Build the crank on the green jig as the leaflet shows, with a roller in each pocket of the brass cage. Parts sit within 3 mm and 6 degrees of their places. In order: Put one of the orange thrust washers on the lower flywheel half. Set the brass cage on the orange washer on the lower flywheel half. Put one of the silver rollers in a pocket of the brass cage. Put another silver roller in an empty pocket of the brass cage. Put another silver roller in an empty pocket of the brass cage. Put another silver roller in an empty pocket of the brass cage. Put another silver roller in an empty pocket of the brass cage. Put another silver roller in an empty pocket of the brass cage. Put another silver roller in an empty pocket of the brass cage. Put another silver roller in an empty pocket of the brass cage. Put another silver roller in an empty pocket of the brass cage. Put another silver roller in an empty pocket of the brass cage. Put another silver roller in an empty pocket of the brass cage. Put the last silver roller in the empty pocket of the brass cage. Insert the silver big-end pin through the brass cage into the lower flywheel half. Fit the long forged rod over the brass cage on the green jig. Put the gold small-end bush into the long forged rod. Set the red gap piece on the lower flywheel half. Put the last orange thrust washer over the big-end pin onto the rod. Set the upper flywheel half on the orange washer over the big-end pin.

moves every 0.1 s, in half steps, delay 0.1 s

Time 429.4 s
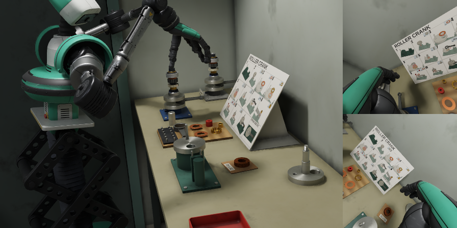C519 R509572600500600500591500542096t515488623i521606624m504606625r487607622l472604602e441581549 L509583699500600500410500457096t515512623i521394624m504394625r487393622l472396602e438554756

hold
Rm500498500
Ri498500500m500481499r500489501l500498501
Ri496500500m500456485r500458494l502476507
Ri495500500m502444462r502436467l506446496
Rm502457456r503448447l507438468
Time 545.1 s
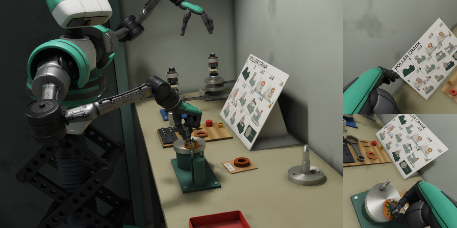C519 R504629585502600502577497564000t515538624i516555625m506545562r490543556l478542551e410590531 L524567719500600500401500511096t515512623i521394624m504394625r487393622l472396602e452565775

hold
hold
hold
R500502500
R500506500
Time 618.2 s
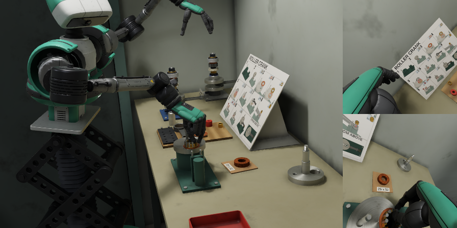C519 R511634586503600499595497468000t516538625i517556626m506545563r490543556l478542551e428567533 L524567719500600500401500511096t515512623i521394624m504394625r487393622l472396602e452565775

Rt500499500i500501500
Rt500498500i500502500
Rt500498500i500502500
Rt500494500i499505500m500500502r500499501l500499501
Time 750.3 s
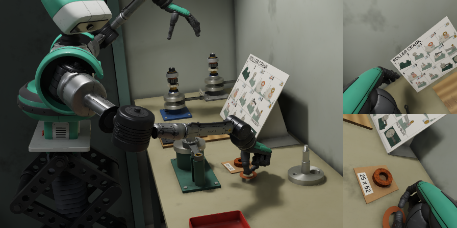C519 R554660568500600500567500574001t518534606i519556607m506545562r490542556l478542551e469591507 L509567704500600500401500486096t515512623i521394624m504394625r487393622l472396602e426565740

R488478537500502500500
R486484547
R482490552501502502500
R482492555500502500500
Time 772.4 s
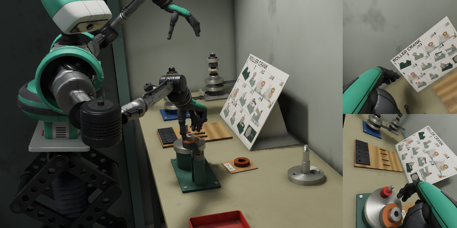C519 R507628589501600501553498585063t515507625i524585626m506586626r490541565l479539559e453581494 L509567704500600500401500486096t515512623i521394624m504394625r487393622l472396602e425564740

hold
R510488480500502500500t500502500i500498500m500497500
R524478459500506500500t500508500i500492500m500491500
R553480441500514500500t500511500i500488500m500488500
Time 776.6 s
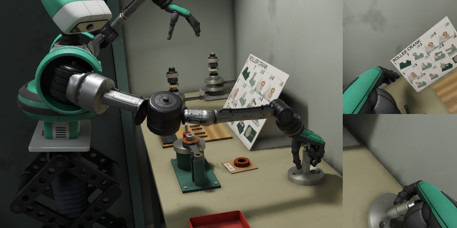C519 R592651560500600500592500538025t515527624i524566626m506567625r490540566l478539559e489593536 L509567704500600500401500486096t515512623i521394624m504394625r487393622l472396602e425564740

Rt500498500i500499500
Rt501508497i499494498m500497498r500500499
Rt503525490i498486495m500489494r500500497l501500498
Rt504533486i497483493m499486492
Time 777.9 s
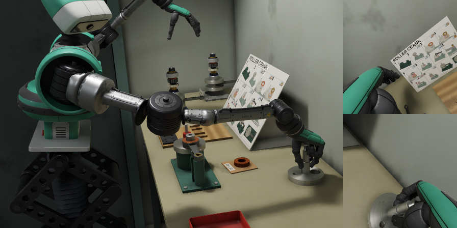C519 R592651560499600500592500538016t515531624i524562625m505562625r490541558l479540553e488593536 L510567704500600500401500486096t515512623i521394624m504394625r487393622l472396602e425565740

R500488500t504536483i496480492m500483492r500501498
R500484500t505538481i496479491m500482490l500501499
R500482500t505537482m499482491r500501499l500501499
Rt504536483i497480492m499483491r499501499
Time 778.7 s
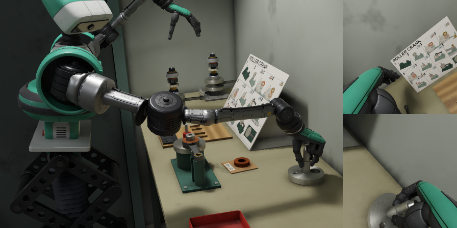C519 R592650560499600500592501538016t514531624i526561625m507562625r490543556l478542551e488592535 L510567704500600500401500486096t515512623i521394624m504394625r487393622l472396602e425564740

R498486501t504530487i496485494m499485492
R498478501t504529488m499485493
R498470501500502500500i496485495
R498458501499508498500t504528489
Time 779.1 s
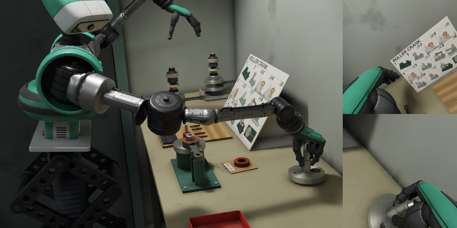C519 R593648560499600500593501538016t514531624i525561625m506562625r490543556l478542551e488592535 L510567704500600500401500486096t515512623i521394624m504394625r487393622l472396602e425564740

R496454501499512498500
R496454501500510500500
R496466501t504527489i497486494m500487493
Rt504526490
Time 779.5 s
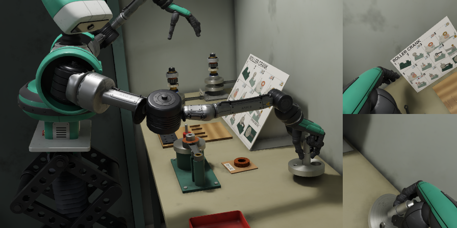C519 R593642560500600500595500532016t515530624i524562626m505562625r490543556l478542551e488590532 L510567704500600500401500486096t515512623i521394624m504394625r487393622l472396602e425564740

Ri498486495m500488494
Rt504528488i498485494m500487493
Rt504531487i497483494m500486493
hold
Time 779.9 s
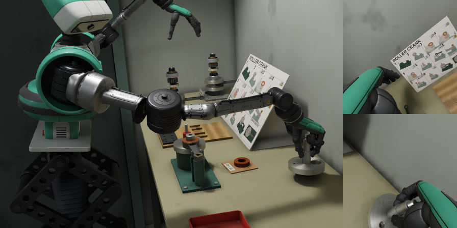C519 R593642560499600500595501532016t516531624i524562625m505561625r490543556l478542551e488590532 L510567704500600500401500486096t515512623i521394624m504394625r487393622l472396602e425565740

Rt503531486i497483493m500485492
hold
R496486501t503531487
hold
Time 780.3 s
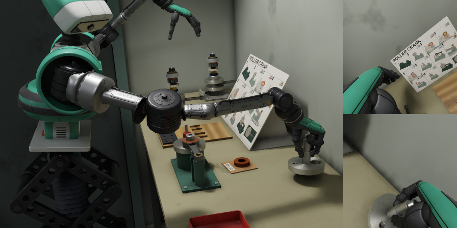C519 R593641560499600500595501532016t515530624i525561625m506562625r490543556l478542551e488590532 L510567704500600500401500486096t515512623i521394624m504394625r487393622l472396602e425565740

R496486501
hold
Rt503530487i496485494
Rt503529488m499486493
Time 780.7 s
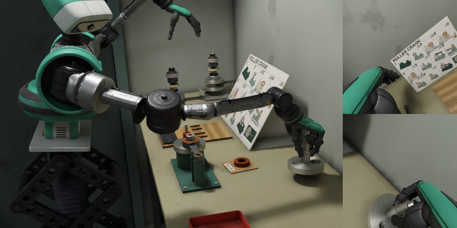C519 R592641560499600500595501532016t515530624i525561625m506561625r490543556l478542551e488590532 L510567704500600500401500486096t515512623i521394624m504394625r487393622l472396602e425564740

B499502498
B495506491
Rt503530487i498484494 B490513480
B485521468
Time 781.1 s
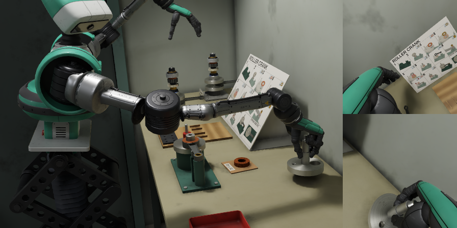C519 R589642557499600500595501530016t515531624i523562625m505561625r490543556l478542551e484590532 L511568703500600500401500488096t515512623i521394624m504394625r487393622l472396602e426565741

B480529458
B476534450
B473539443
B471542438
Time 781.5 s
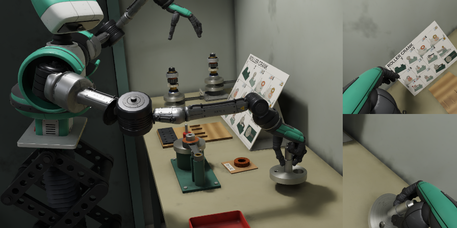C519 R569641545499600500599501517016t515531624i524562625m505561625r490543556l478542551e462590534 L511567700500600500400500501096t515512623i521394624m504394625r487393622l472396602e433564749

B470545434
B469546433
B469546433
B470544436
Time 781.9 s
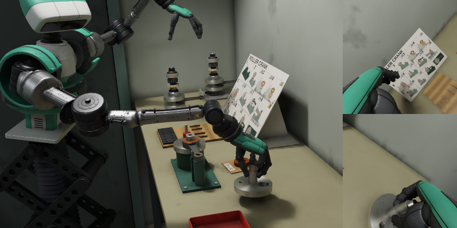C519 R539641531499600500600501498016t515531624i524562625m505561625r490543556l478542551e431590541 L510567695500600500402500520096t515512623i521394624m504394625r487393622l472396602e443564758

B473540441
B476536447
B479530455
B483524464
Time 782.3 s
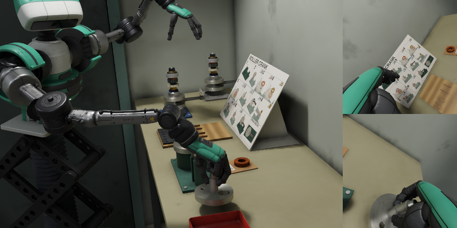C519 R513641525500600500598500483016t515531624i524562625m505561625r490543556l478542551e408590551 L510567692500600500406500535096t515512623i521394624m504394625r487393622l472396602e453564763

B488516475
B493509486
hold
hold
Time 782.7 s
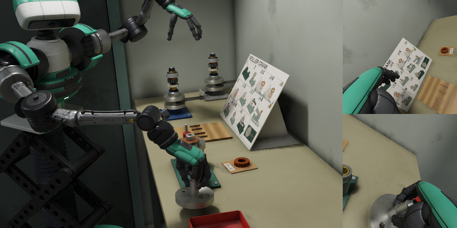C519 R504641524500600500598500478016t515531624i524562625m505561625r490543556l478542551e401590555 L509567690500600500408500539096t515512623i521394624m504394625r487393622l472396602e456564765

hold
hold
Rt502529488
hold
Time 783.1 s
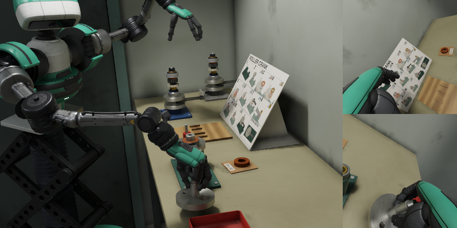C519 R505641524499600500598501478016t515531624i524562625m505561625r490543556l478542551e401590554 L510567690500600500408500539096t515512623i521394624m504394625r487393622l472396602e456565764

hold
hold
R497478502
R498466504
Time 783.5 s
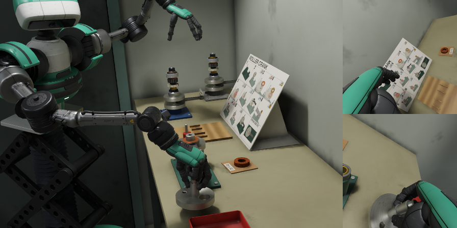C519 R504641524499600500598501478016t515531624i524562625m505562625r490543556l478542551e401590554 L510567690500600500408500539096t515512623i521394624m504394625r487393622l472396602e456565765

R498450507500506500500
R497442512500512500500
R497432522500518500500
R497426532499522498500
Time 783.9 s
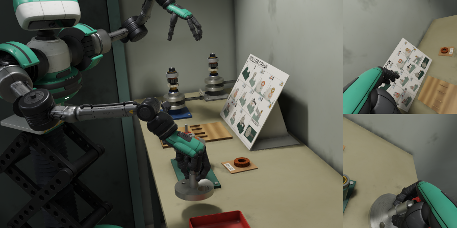C519 R504632526499600501596501471016t515531624i524562625m505562625r490543556l478542551e399587553 L510567690500600500408500539096t515512623i521394624m504394625r487393622l472396602e456565765

R498422550499526498500
R498424562498528501500
R499430574500528500500
R500436581500528500500
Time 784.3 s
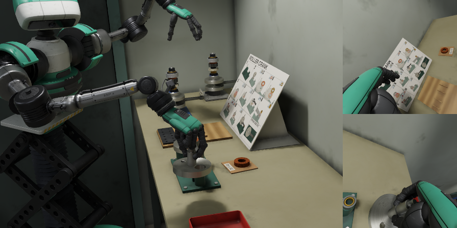C519 R505619537500600500589500454016t515531624i524561625m505562625r490543556l478542551e398583551 L509567690500600500408500539096t515512623i521394624m504394625r487393622l472396602e456564765

R498448585501528502500e517480509
R498452588500530500500e527482515
R498460588500530500500e530486519
R499464592500530500500e537490527
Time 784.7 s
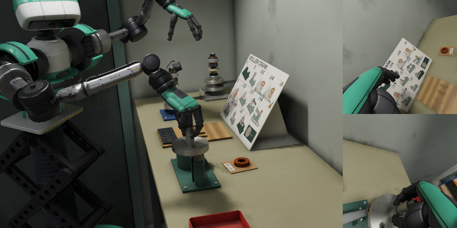C519 R505612554500600500577500437016t515531624i525561625m505562625r490543556l478542551e403581554 L509567690500600500408500539096t515512623i521394624m504394625r487393622l472396602e456565765

R499468592501528502500e544488534
R500472594500528500500e545488538
R499478592498528501500e546488543
R499482592498528501500e547490547
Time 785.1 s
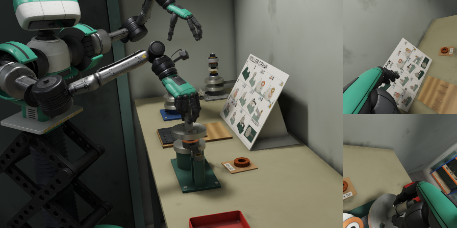C519 R505608573500600500563500422016t515531624i525561625m505562625r490543556l478542551e411579561 L509567690500600500408500539096t515512623i521394624m504394625r487393622l472396602e456564765

R498486585500528500500e543492548
R498492578500524500500e540496548
R498494565500518500500t503529488i496484493m500485492e530498542
R498498552501512502500e524500534
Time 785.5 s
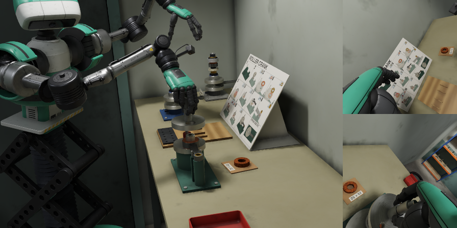C519 R505608588500600500549500413016t515531624i524561625m505562625r490543556l478542551e419579570 L510567690500600500408500539096t515512623i521394624m504394625r487393622l472396602e456565765

R497500535500508500500e514500522
R497504522t503531487i498483493e507502512
R497498512500500500500t504532486i498482493m500484491e502500506
Re498498501
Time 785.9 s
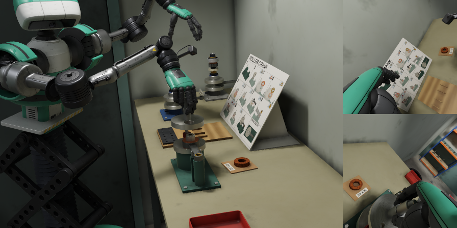C519 R506610594500600500546500411016t515531624i524561625m505562625r490543556l478542551e421580573 L510567690500600500408500539096t515512623i521394624m504394625r487393622l472396602e456564765

hold
hold
hold
hold
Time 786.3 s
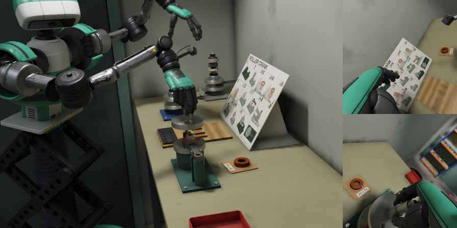C519 R505611594500600500546500411016t515531624i525561625m505561625r490543556l478542551e421580573 L509567690500600500408500539096t515512623i521394624m504394625r487393622l472396602e456564765

hold
R498488504499500498500
R497488510496500498500
R497490512496502498500t503531487
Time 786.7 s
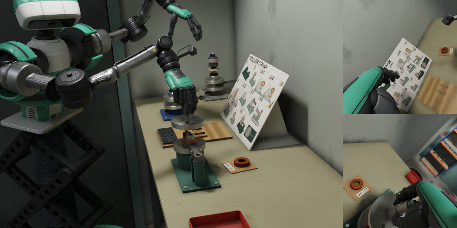C519 R506610594500600499546499411016t515531624i525561625m505561625r490543556l478542551e422580574 L509567690500600500408500539096t515512623i521394624m504394625r487393622l472396602e456564765

R495494509
R495500504
R496502501
R497502500
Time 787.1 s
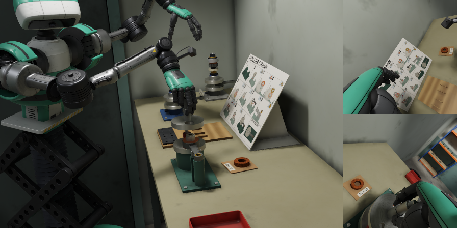C519 R505612595501600498546498411016t515530624i525561625m505561625r490543556l478542551e422581574 L510567690500600500408500539096t515512623i521394624m504394625r487393622l472396602e456564765

R498502501
R498502501
R497502502
R497500502
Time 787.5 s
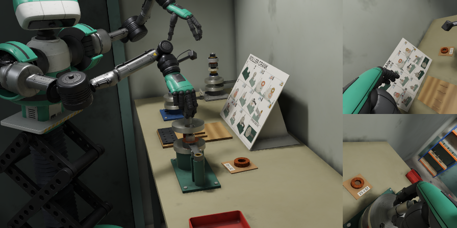C519 R505615595501600498546498411016t515530624i525561625m506561625r490543556l478542551e422582574 L510567690500600500408500539096t515512623i521394624m504394625r487393622l472396602e456564765

R497502502
R498500501
R497502502
R496500501
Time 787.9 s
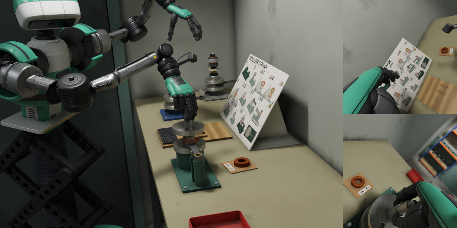C519 R505617595501600498546498411016t515530624i525561625m506561625r490543556l478542551e421583574 L510567690500600500408500539096t515512623i521394624m504394625r487393622l472396602e456564765

R496502501
R498502501
R498502501
R497502502
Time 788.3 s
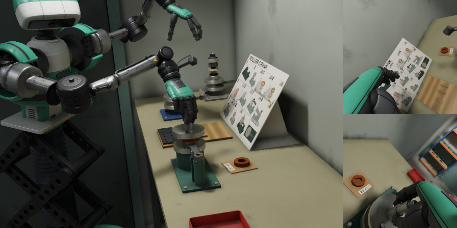C519 R505620595500600498546498411016t515530624i525561625m506561625r490543556l478542551e421585574 L510567690500600500408500539096t515512623i521394624m504394625r487393622l472396602e456564765

R497500502e498500497
R497502502t504530487e498500497
R498500501e499498498
R498498501e499500498
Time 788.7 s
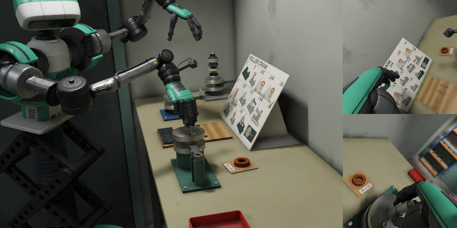C519 R505622595501600498546498411016t515531624i525561625m506561625r490543556l478542551e421585574 L509567690500600500408500539096t515512623i521394624m504394625r487393622l472396602e456564765

R497498502e499500498
Rt504531486e499500498
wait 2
R498490501
hold
